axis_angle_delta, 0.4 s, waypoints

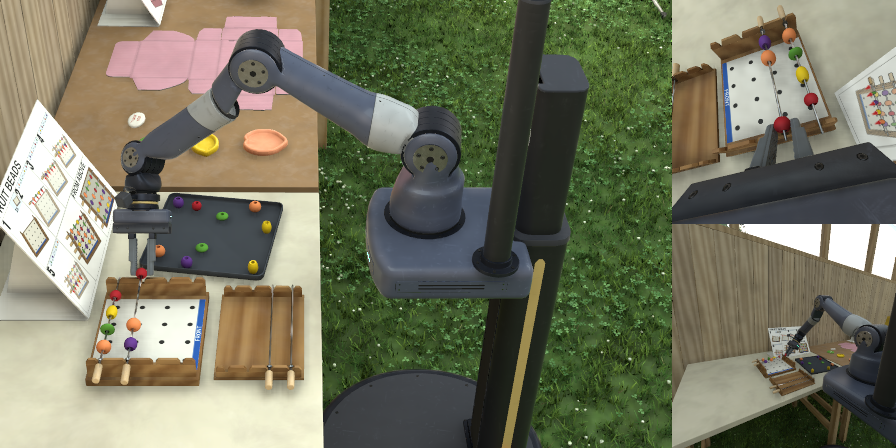R 630 62 82, 0 63 -78, 100 -1 0, 21. Base. Camera 316 1633 1376, -4 -80 -60, -100 3 2

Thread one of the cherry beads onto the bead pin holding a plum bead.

position: 0.0 3.5 -2.5; rotation: 1.00 -0.01 0.01 4.9; gripper: 0.0
base: 0.0 0.0 0.0
